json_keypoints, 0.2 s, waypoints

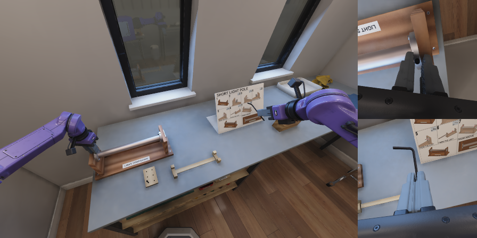R 532 -346 396, 68 18 -71, 25 -97 0, 3. L 487 438 174, 0 0 -100, 6 100 0, 15. Base. Head 0 45. Camera 132 0 759, 71 0 -71, 0 -100 0
{"right": {"points": [450.1, -367.7, 481.1, 529.3, -335.3, 396.1, 535.1, -357.6, 396.2]}, "left": {"points": [487.2, 437.8, 294.2, 488.0, 455.7, 174.2, 485.8, 420.7, 174.1]}, "base": [0.0, 0.0, 0.000], "head": [0.001, 0.785]}

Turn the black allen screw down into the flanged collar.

{"right": {"points": [449.4, -370.0, 481.4, 528.7, -337.8, 396.7, 534.0, -357.3, 396.7]}, "left": {"points": [487.1, 438.0, 294.6, 487.4, 448.4, 174.6, 486.2, 428.3, 174.6]}}
